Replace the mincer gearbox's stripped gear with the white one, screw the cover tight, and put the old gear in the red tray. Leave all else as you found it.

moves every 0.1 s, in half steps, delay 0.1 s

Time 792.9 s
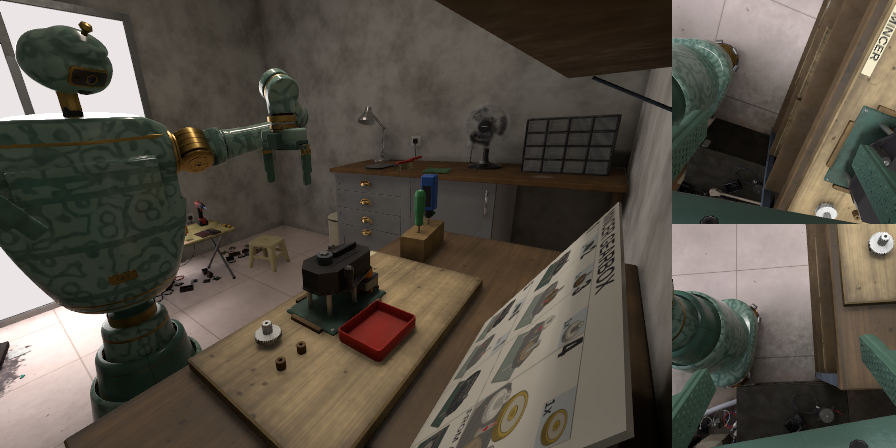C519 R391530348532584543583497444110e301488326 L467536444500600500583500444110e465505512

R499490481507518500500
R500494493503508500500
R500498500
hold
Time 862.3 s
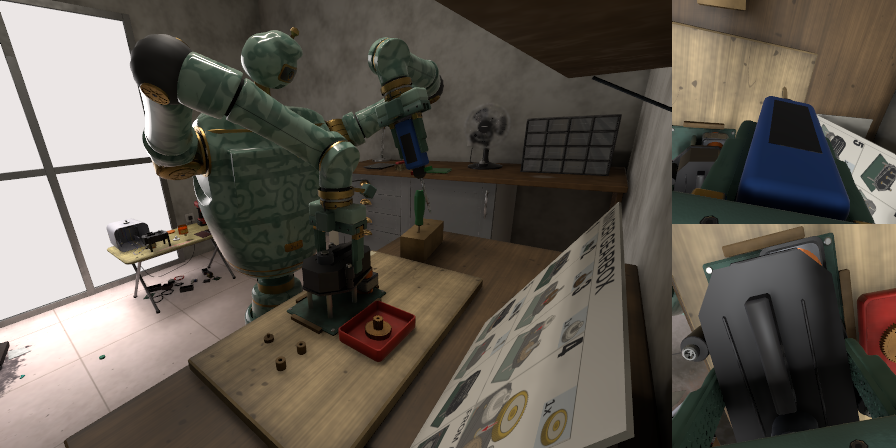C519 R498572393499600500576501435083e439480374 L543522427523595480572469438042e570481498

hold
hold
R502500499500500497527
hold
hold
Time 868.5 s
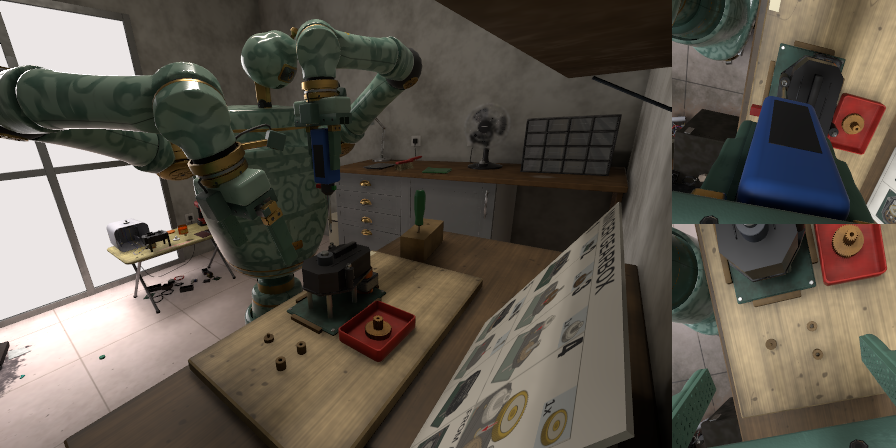C519 R470546357522594526576500435110e388490363 L492524407500600500576500435042e543472459

L497520500
L496526501
L497526502
L500518503
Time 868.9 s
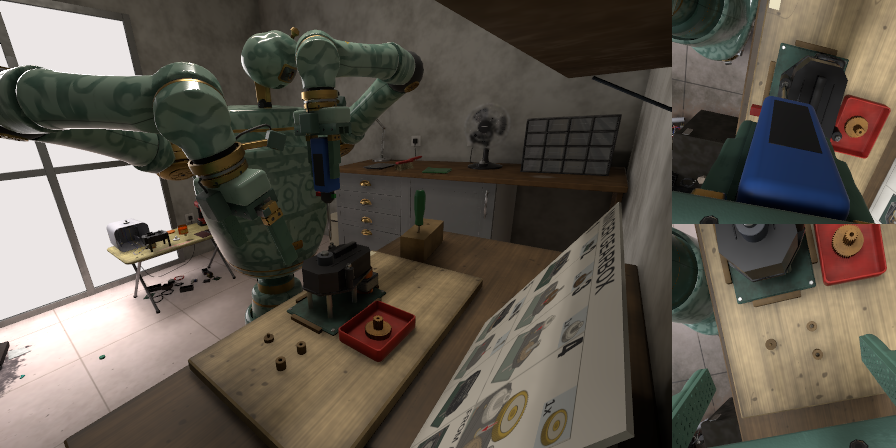C519 R470546357522594526576500435110e388490363 L492529407500600500576500435042e544475458

L501510502
L498506501
hold
L498504501
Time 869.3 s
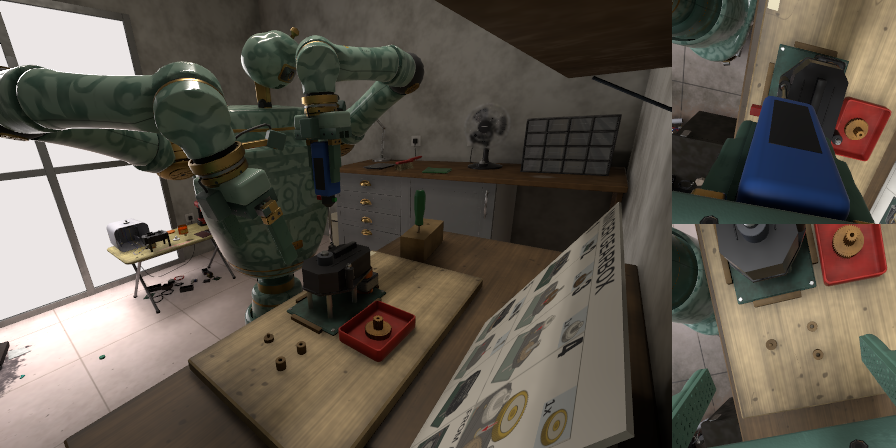C519 R470546357522594526576500435110e388490363 L492530407501600499576499435042e544476457

hold
hold
hold
L498506501
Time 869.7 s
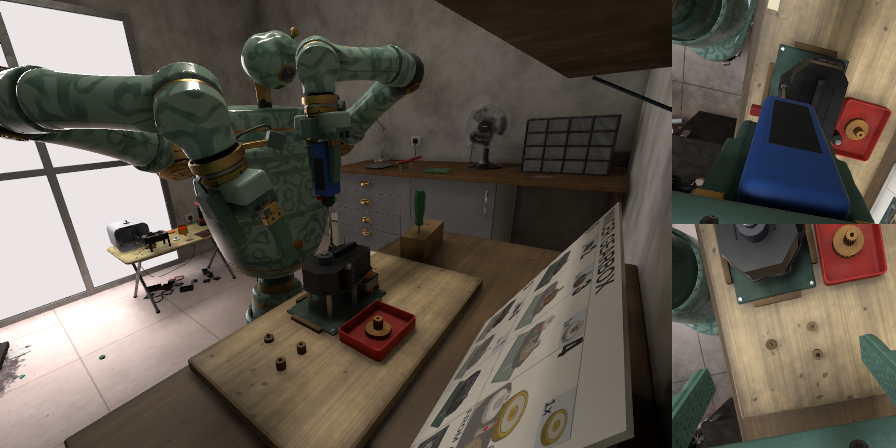C519 R470546357522594526576500435110e388490362 L492530407501600499576499435042e544476457

L500512500
L501514502
L501516502
hold
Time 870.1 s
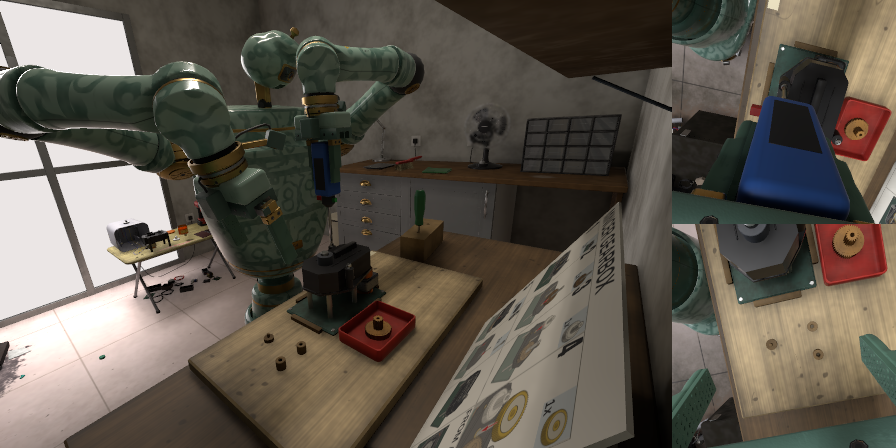C519 R470546357522594526576500435110e388490363 L492530407501600499576499435042e544476457

hold
hold
hold
hold
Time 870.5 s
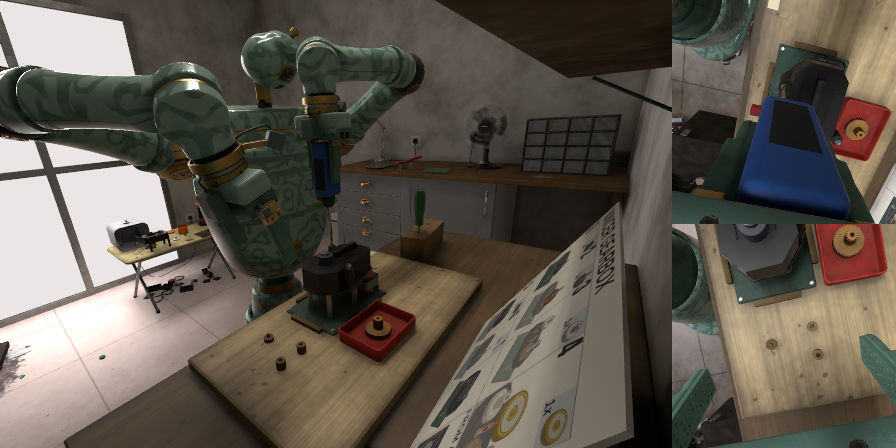C519 R470546357522594526576500435110e388490362 L492530407501600499576499435042e544476457

hold
hold
hold
L500516500
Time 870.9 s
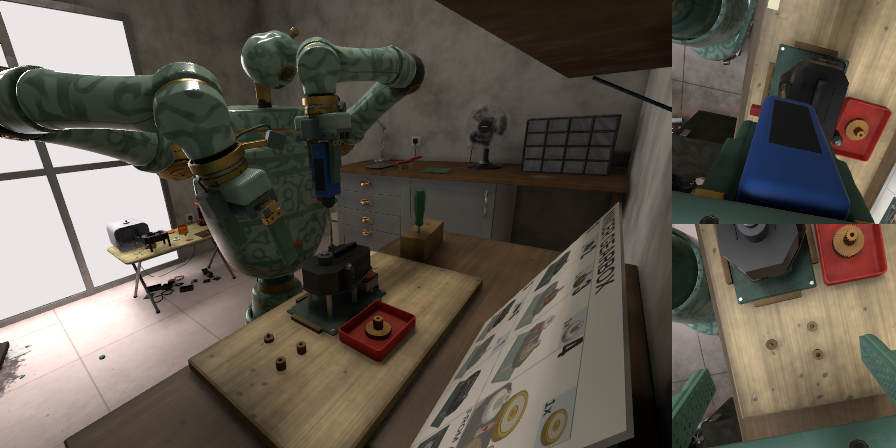C519 R470546357522594526576500435110e388490363 L492530407501600499576499435042e544476457

hold
hold
hold
hold
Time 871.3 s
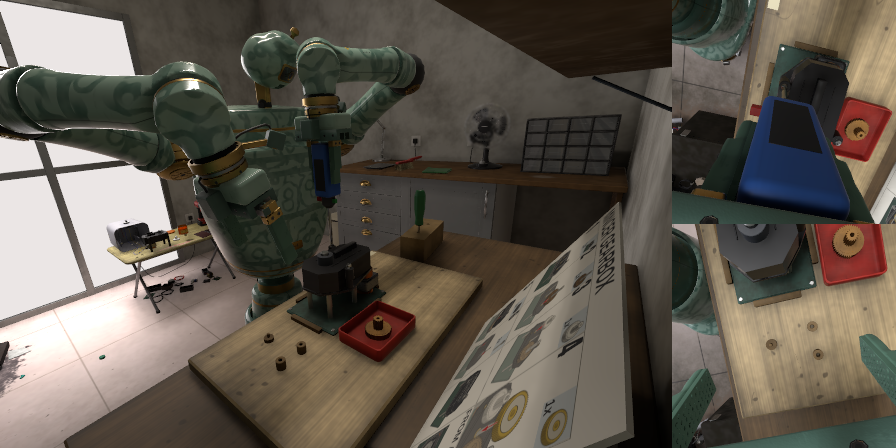C519 R470546357522594526576500435110e388490363 L492531407501600499576499435042e544476457

hold
hold
L500516500
hold
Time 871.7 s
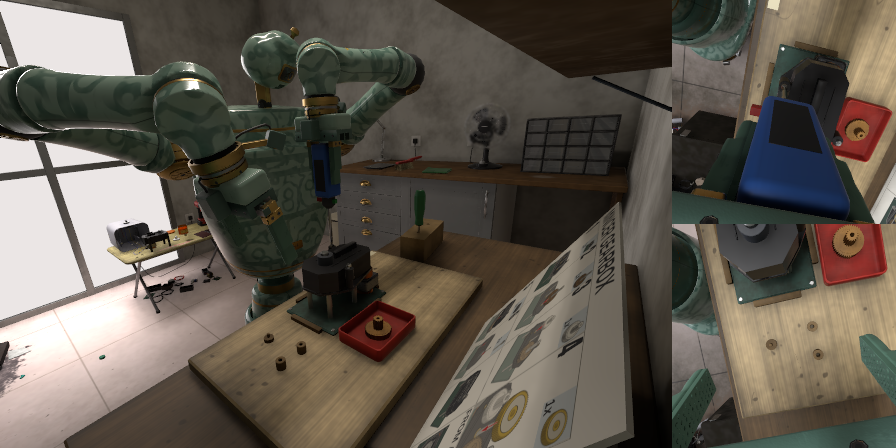C519 R470546357522594526576500435110e388490363 L492531407501600499576499435042e544476457

hold
hold
hold
hold
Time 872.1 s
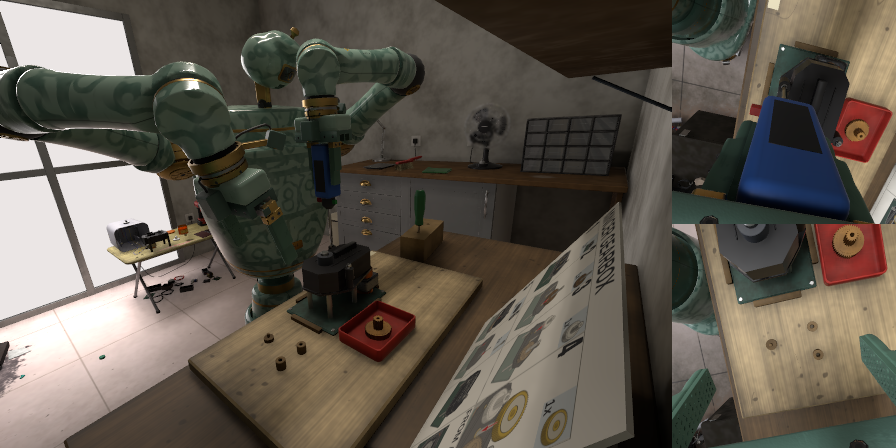C519 R470546357522594526576500435110e388490363 L492531407501600499576499436041e544476457

L501514502
hold
hold
hold
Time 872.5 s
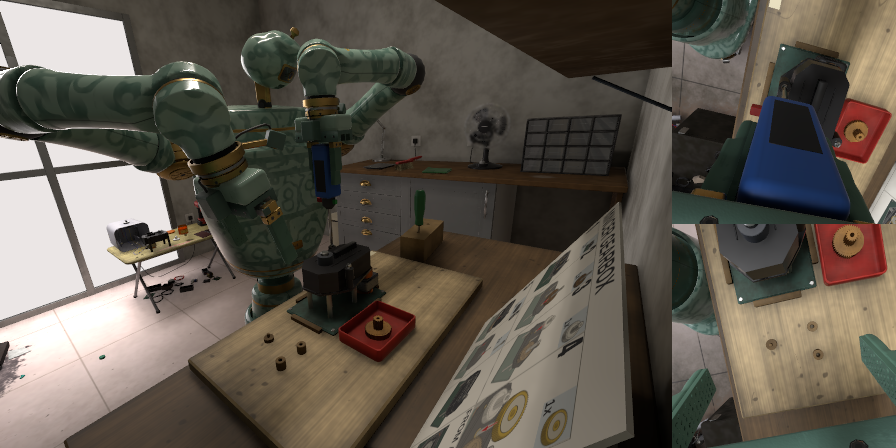C519 R470546357522594526576500435110e388490363 L492531407500600499577499437042e545476457

L498516501503506500500
hold
hold
L500508500503496500500
L500498500501490502500
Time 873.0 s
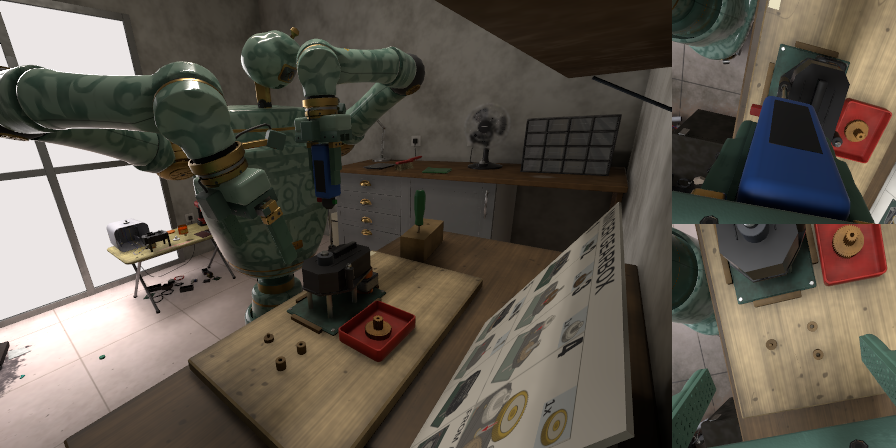C519 R470546357522594526576500435110e388490363 L492531407500600499577499436042e545476457

L500476500501492502500
L502454496
L509448471
L515458442500504500500
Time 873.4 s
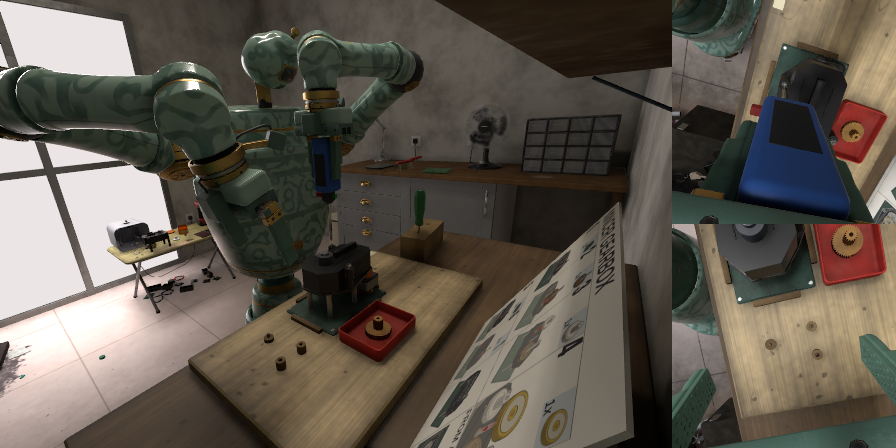C519 R470546357522594526576500435110e388490363 L493527406500600500580500440042e543473458

L522474420500506500500
L524486414499506498500
L524492416499504498500
L522496425499504498500
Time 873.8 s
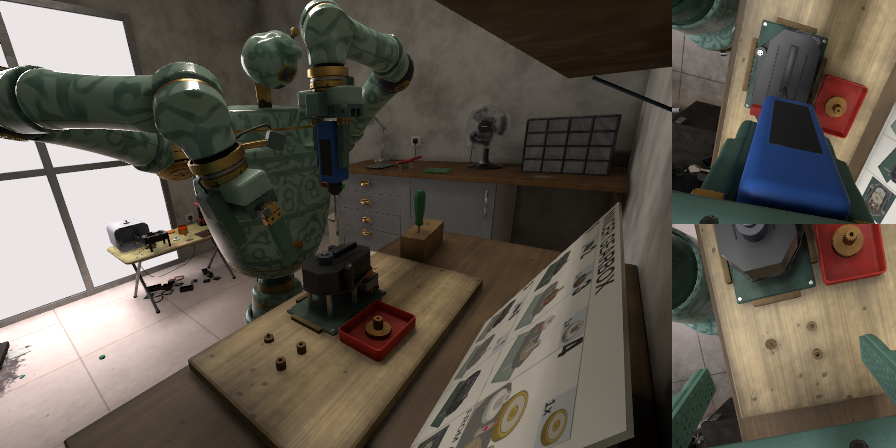C519 R470546357522594526576500435110e388490363 L497520390499600501578501437042e535475451

L515514450e473540463
L509526474497502500500e499540478
L504518492e506522491
L502504499e500504497
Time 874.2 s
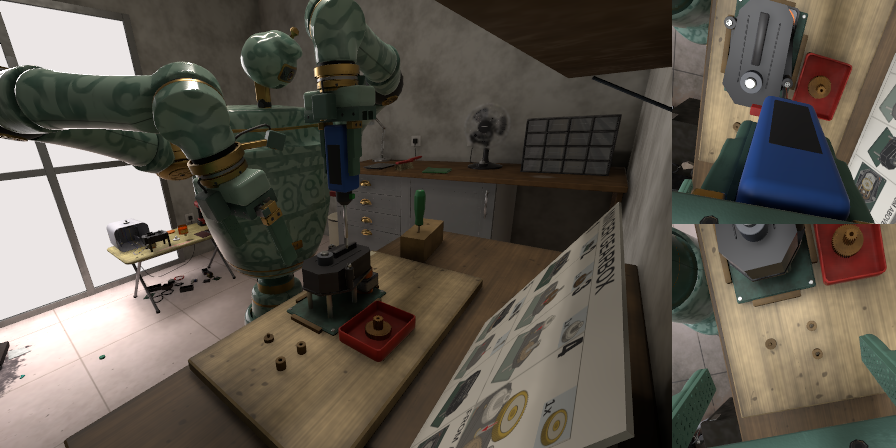C519 R470546357522594526576500435110e388490363 L500523379500600501576501435042e529483443

L498498501
hold
hold
L500510500
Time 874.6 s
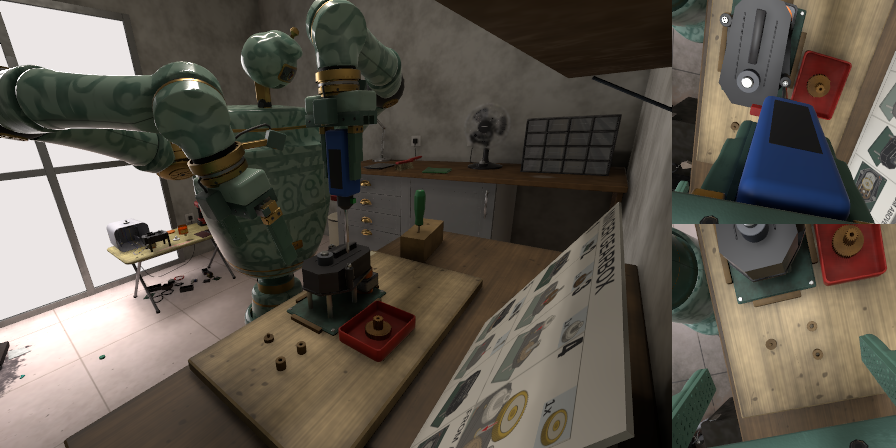C519 R470546357522594526576500435110e388490363 L500524378500600500576500435042e529483443

L498522501
L497526502
L500524503
L500518503
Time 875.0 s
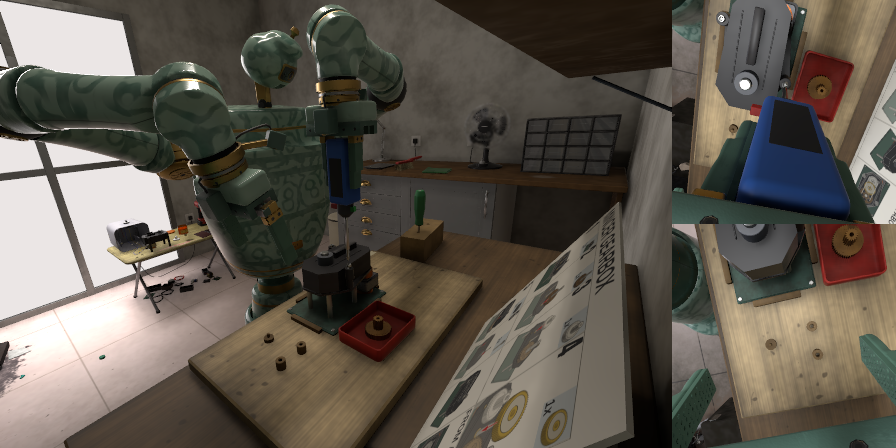C519 R470546357522594526576500435110e388490363 L500528378500600500576500435042e530486443

L500512503
hold
L500506500
hold
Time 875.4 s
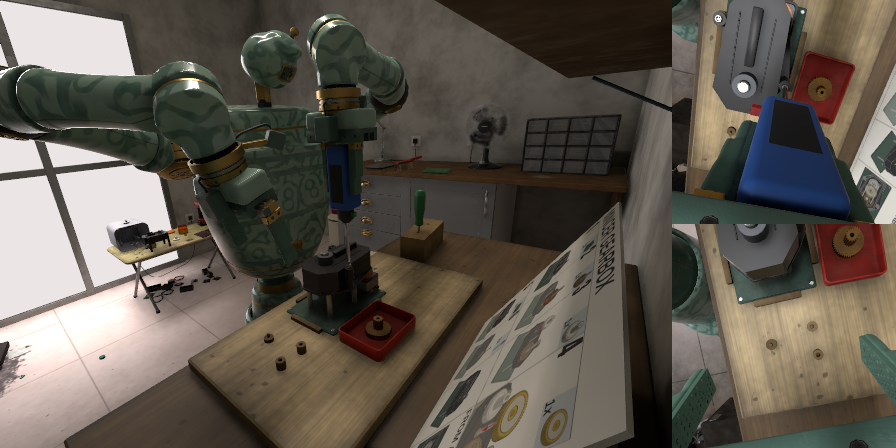C519 R470546357522594526576500435110e388490363 L500530378500600500576500435042e531487443

hold
L498504501
hold
hold
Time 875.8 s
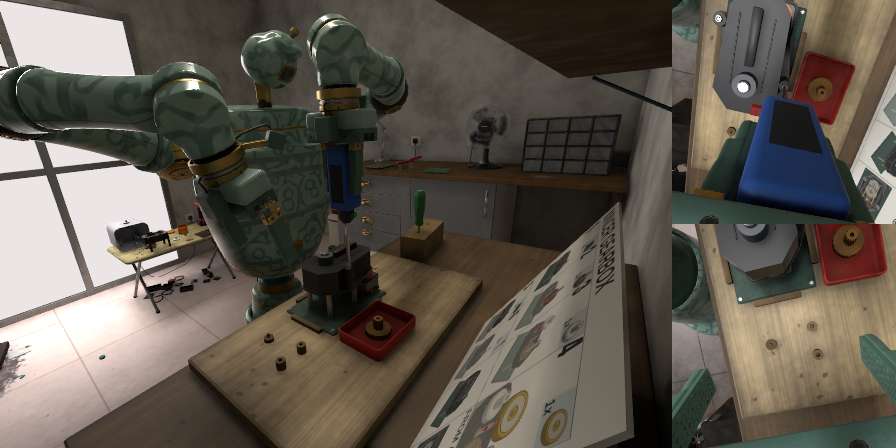C519 R470546357522594526576500435110e388490363 L500530378500600500576500435042e531487443

L498506501
L500510500
L501514502
L501516502
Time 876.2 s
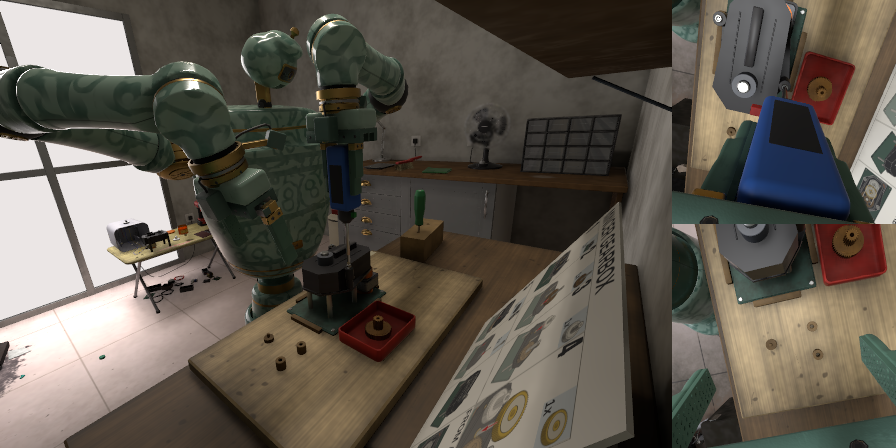C519 R470546357522594526576500435110e388490363 L500530378500600500576500435042e531487443

hold
L500518500
hold
L500516500
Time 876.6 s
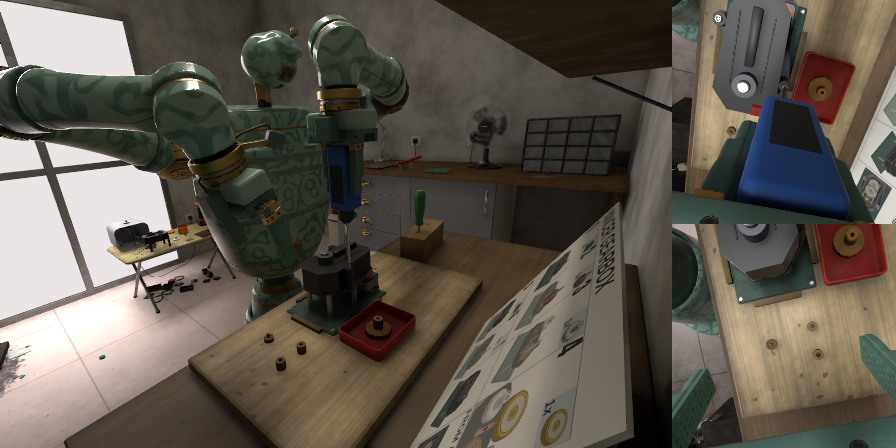C519 R470546357522594526576500435110e388490363 L500530378500600499576500435042e532487443

hold
hold
L500516500
hold
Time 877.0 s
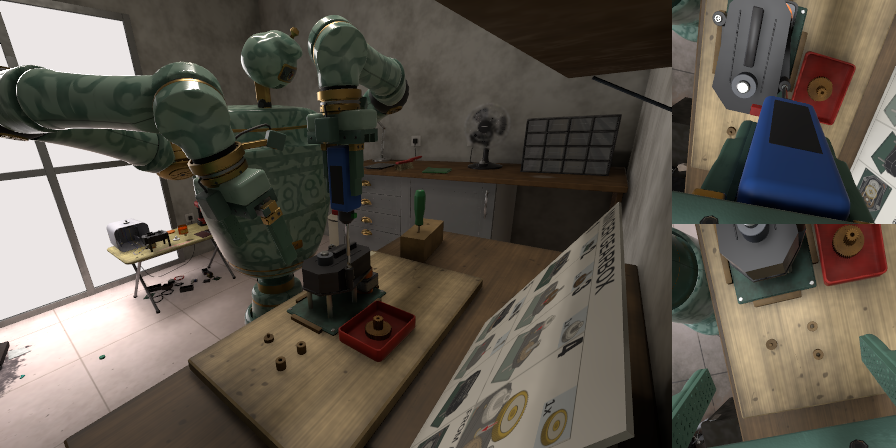C519 R470546357522594526576500435110e388490363 L500530378500600500576500435042e532487443

L500516500
hold
L500516500
L500518500
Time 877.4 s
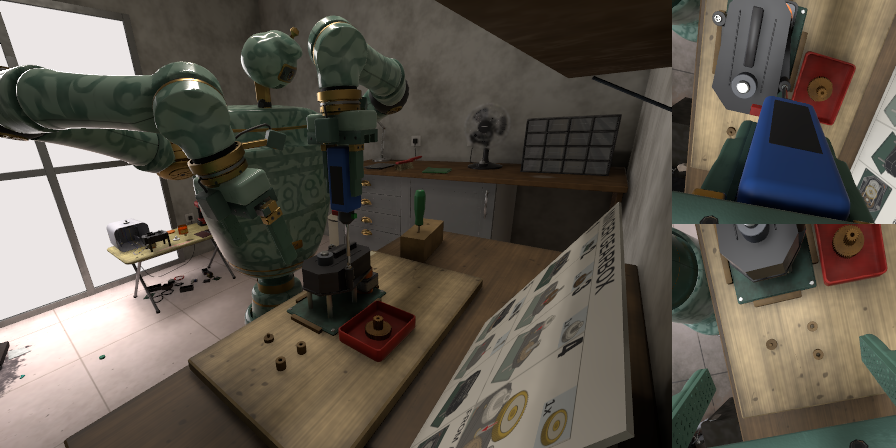C519 R470546357522594526576500435110e388490363 L500531378500600500576500435042e532487443

hold
L500516500
hold
hold
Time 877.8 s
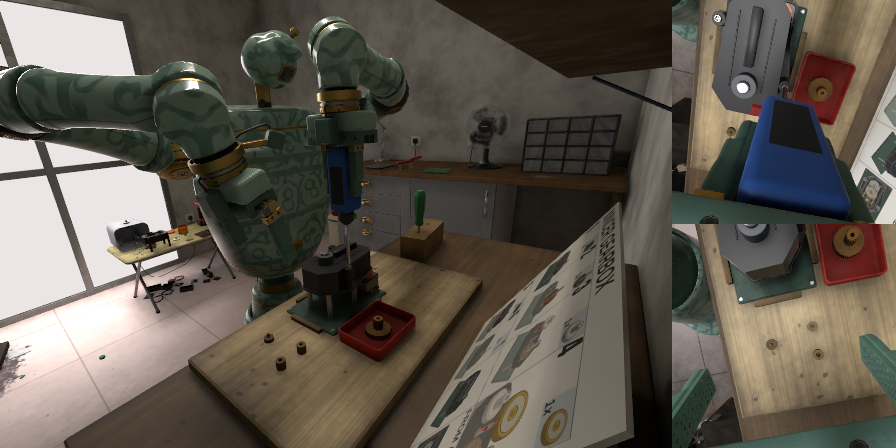C519 R470546357522594526576500435110e388490363 L500531378500600500576500435042e532487443

L500516500
hold
L500516500
hold
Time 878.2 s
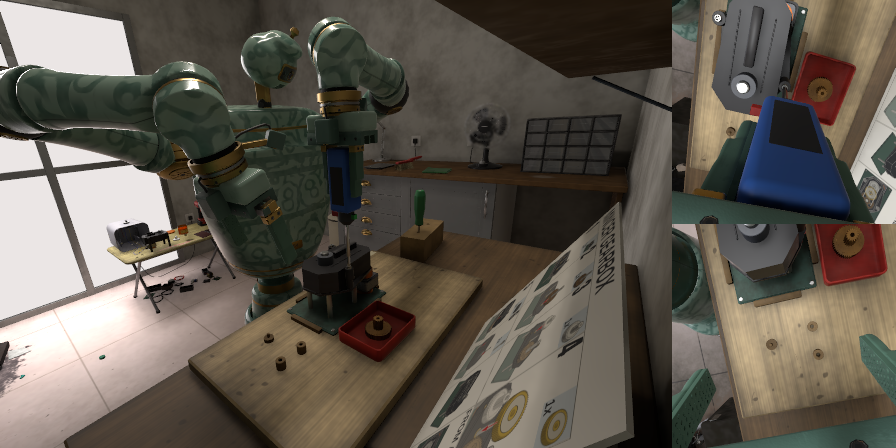C519 R470546357522594526576500435110e388490363 L500531378500600500577500436042e532487443

hold
hold
hold
hold
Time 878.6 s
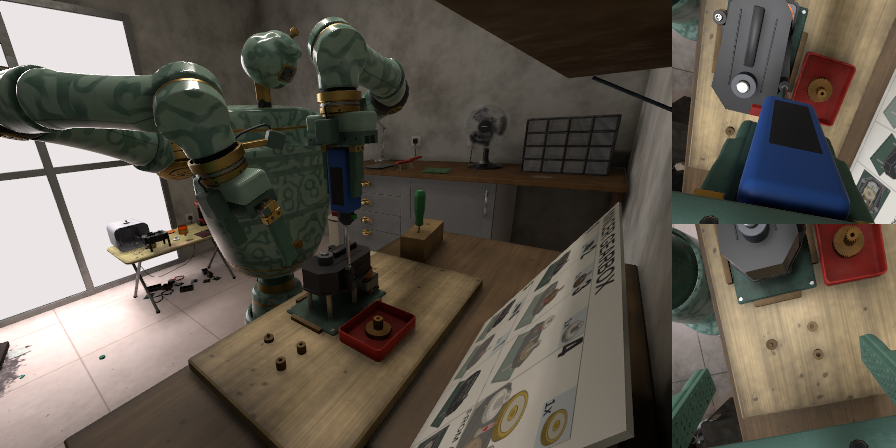C519 R470546357522594526576500435110e388490363 L500531378500600500577500437042e532487443

hold
hold
hold
hold
L500510500502498499500
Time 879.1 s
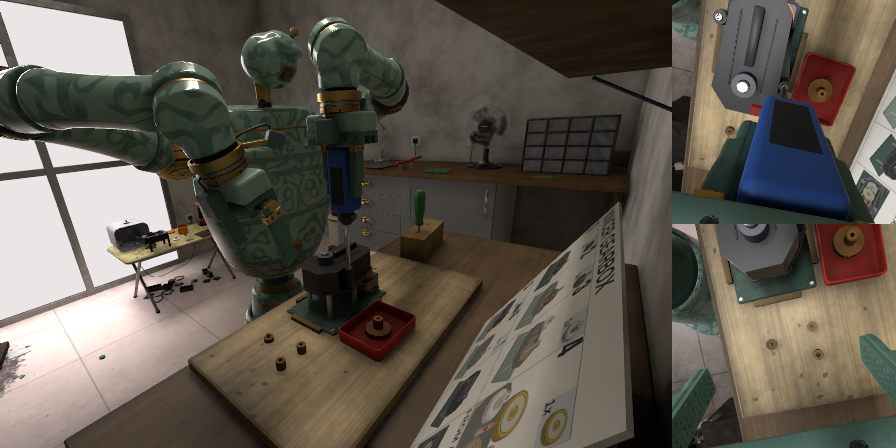C519 R470546357522594526576500435110e388490363 L500531378500600500578500437042e532487443

L500498500502490499500
L502472503
L508446511
L531452539
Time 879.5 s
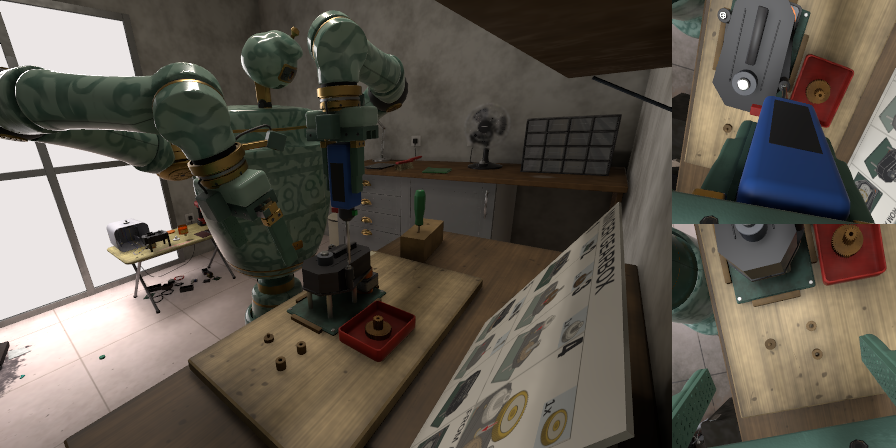C519 R470546357522594526576500435110e388490363 L501527378500600500580500440042e531486443

L555476566
L572494579501502502500
L574504582
L571508585503502500500
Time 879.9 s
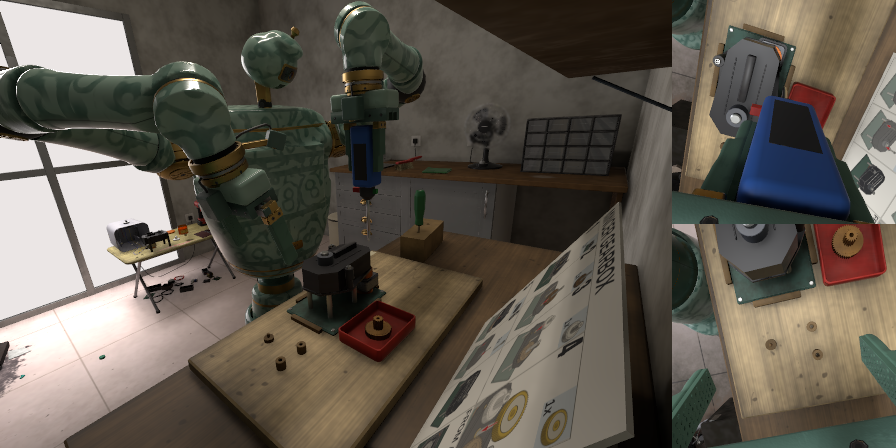C519 R470546357522594526576500435110e388490363 L513523392500600499580500440042e544481454

L569506586
L571506585503502500500
L572506583
L571506585
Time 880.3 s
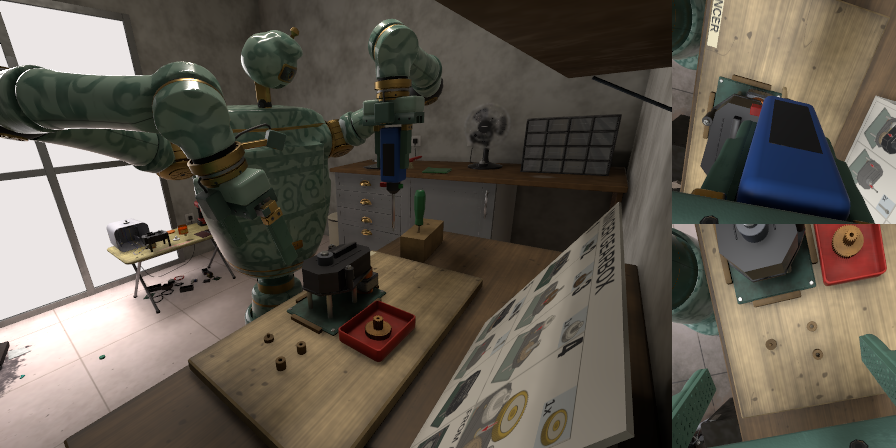C519 R470546357522594526576500435110e388490363 L529525410500600500579500439042e560482471

L570506583
L570506583
L570506583500498500500
L571506585
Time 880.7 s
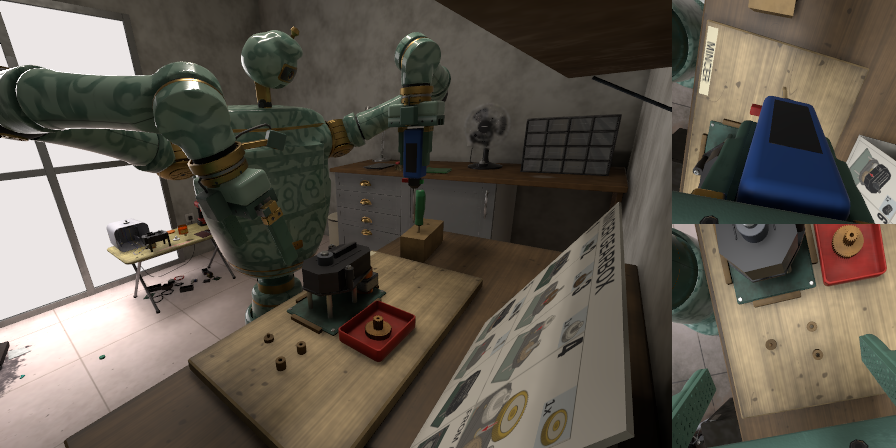C519 R470546357522594526576500435110e388490363 L544527428500600500579500439042e570486491

L572506583502498499500
L571506582
L570506583503498500500
L570506583503496500500
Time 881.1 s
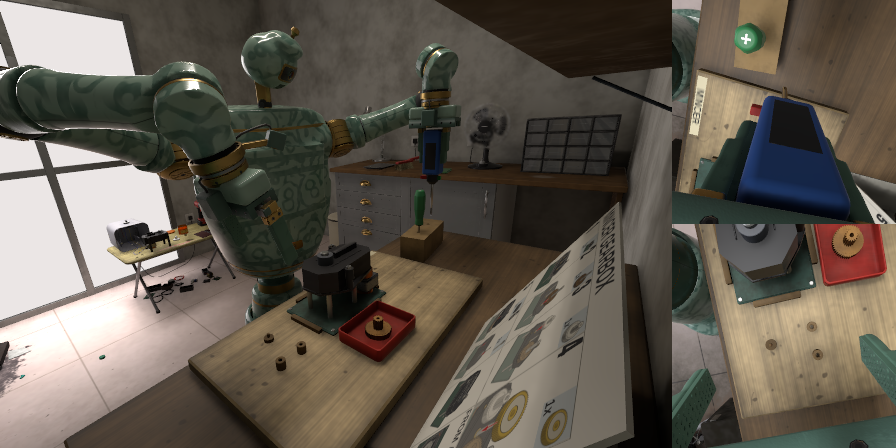C519 R470546357522594526576500435110e388490363 L560529445500600499580500440042e575492512

L570508583
L563512588502498499500
L549516588
L510530582500498500500
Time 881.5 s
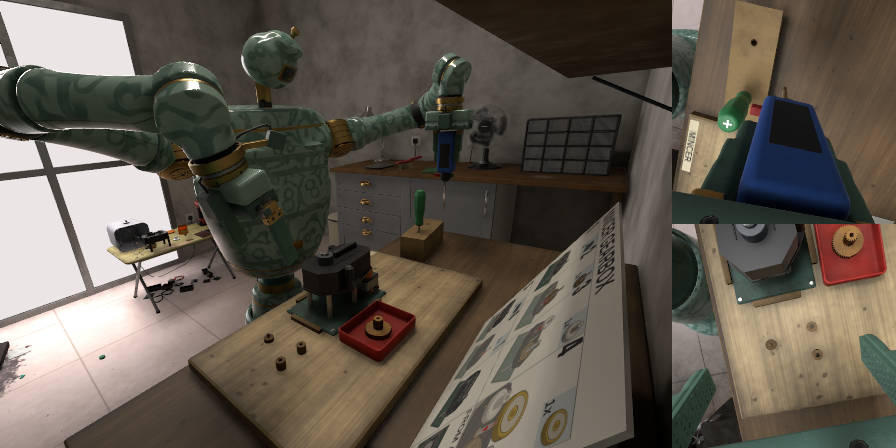C519 R470546357522594526576500435110e388490363 L575532463500600500581500442042e574499530

L470542571
L454540553502498499500
L459528532
L476514515
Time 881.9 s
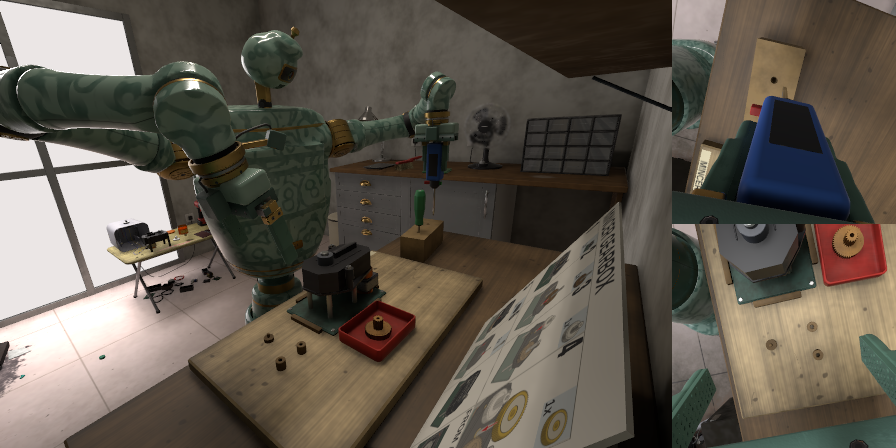C519 R470546357522594526576500435110e388490363 L570540477501600500582499443042e569508545

hold
hold
L498498501
L498500501
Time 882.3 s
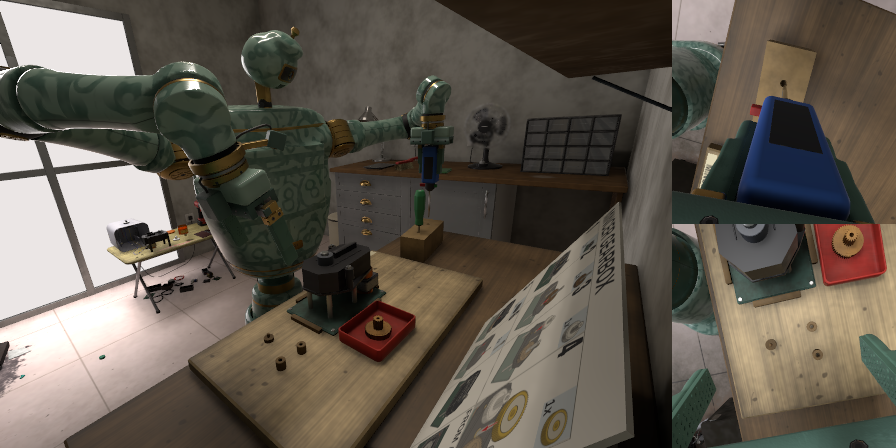C519 R470546357522594526576500435110e388490363 L568541478500600500582500443042e568509547

L498514501
L497530500498498501500
L497536500
L498536501
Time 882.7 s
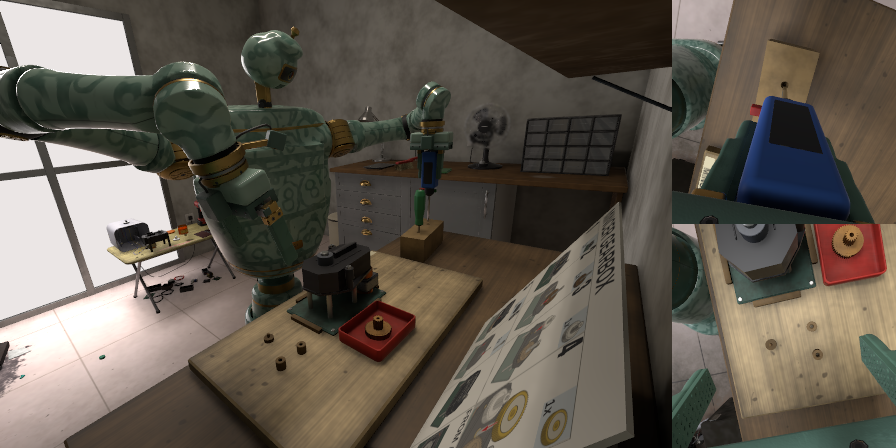C519 R470546357522594526576500435110e388490363 L568546478500600500583500444042e568510548

L498536501
L498538501
L500554503
L500542500
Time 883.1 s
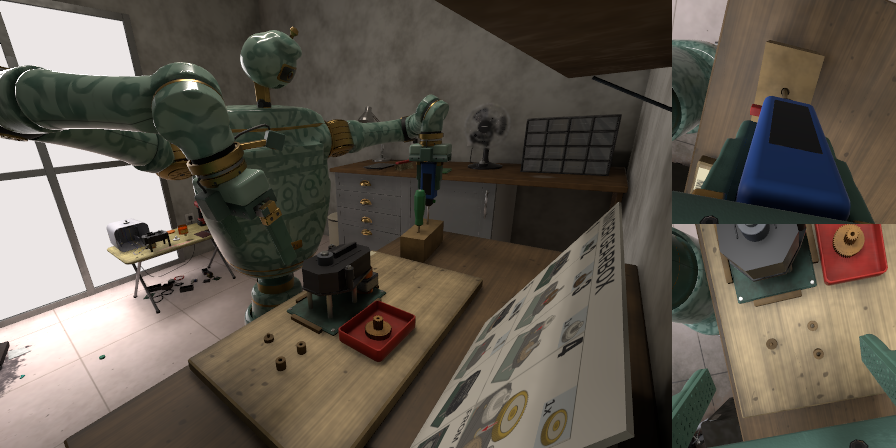C519 R470546357522594526576500435110e388490363 L568555478500600500583500444042e567512549

L496534501
L497528502
L498518501
hold
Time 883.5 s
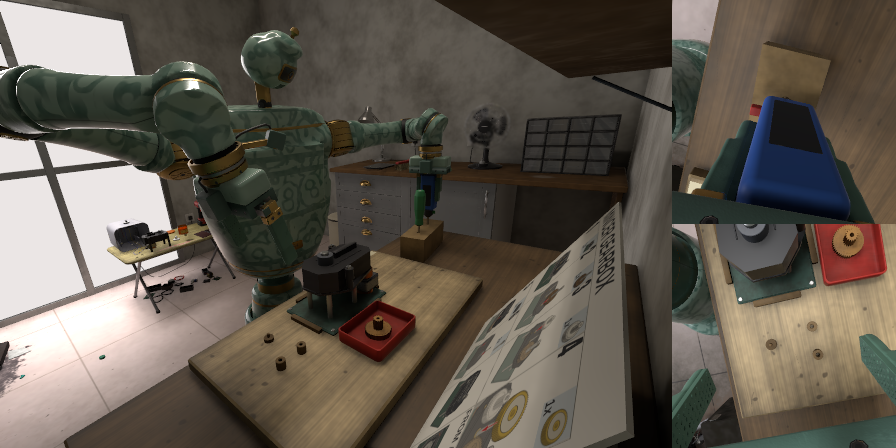C519 R470546357522594526576500435110e388490363 L568563478500600499583500444042e566513551

hold
L498498501
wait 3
L500498500500500500540
L500498500500500500540
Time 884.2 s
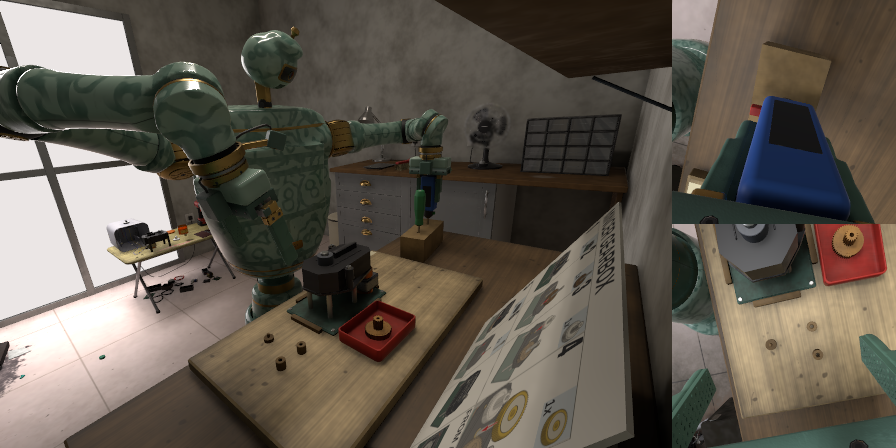C519 R470546357522594526576500435110e388490363 L568563478500600499583500444042e566514551

L500500500500500500540
L498500501500500500532
hold
hold
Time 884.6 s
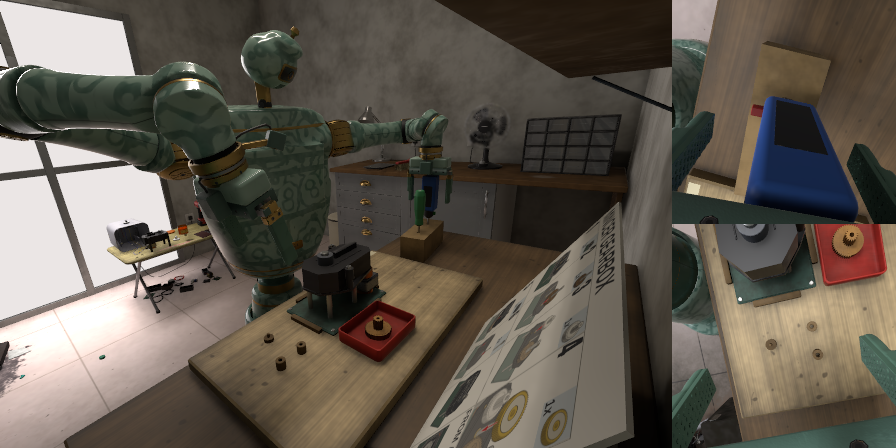C519 R470546357522594526576500435110e388490363 L568563478500600499583500444110e566514551

L500498500
L500476500
L500448500
L499422498
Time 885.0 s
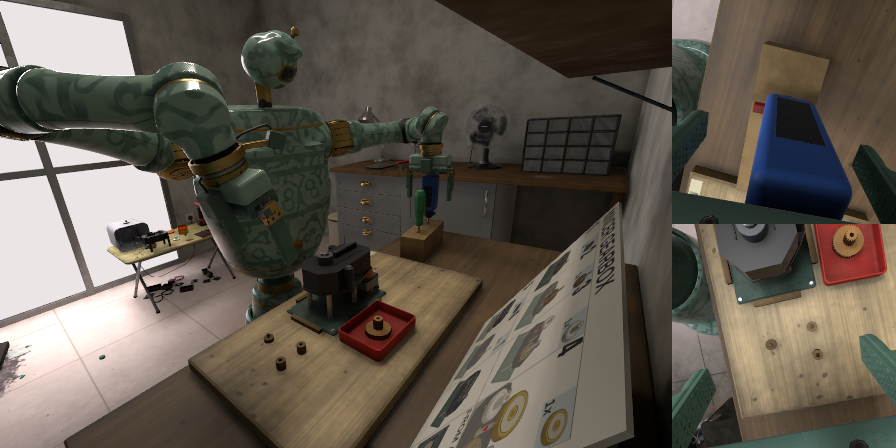C519 R470546357522594526576500435110e388490363 L568559478500600499583500444110e566513551

L499406498503502500500
L506410495
L512424489
Re498500501 L515434487e510464473
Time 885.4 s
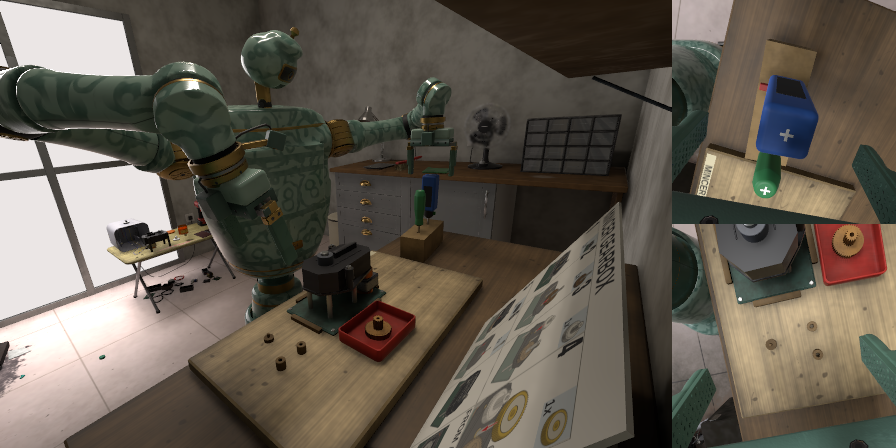C519 R470546357522594526576500435110e388490363 L568540477500600500582500443110e568509547

L518444484e502450479
L520454483e499450486
L513474491e499470491
Le499490498
